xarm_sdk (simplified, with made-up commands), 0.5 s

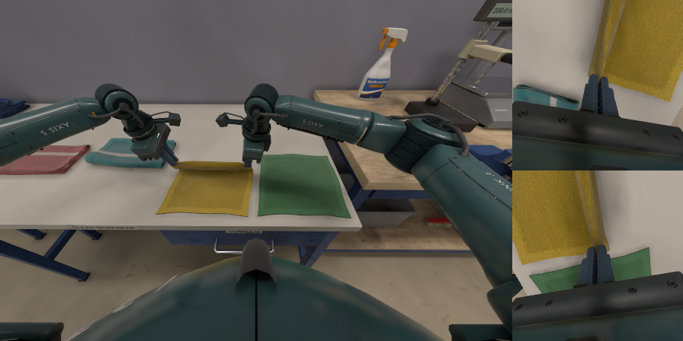R 495 26 896, 17 18 -97, 98 -1 18, 3. L 503 260 895, 17 -17 -97, -99 1 -17, 3. Base. Head 0 46. Camera 110 0 1255, 70 0 -72, 0 -100 0
right.set_servo_cartesian([495.2, 26.4, 895.9, 169.7, -10.5, 91.6])
right.set_gripper_position(27)
left.set_servo_cartesian([503.4, 259.7, 894.6, -170.0, -9.8, -92.1])
left.set_gripper_position(26)
base.move(0.0, 0.0, 0.0)
head.move(0.0, 45.8)

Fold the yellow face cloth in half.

right.set_servo_cartesian([432.8, 27.1, 890.7, 161.1, -9.7, 93.1])
right.set_gripper_position(36)
left.set_servo_cartesian([440.6, 262.3, 889.7, -161.1, -9.0, -93.7])
left.set_gripper_position(0)
base.move(0.0, -0.1, 0.0)
head.move(-0.1, 45.8)
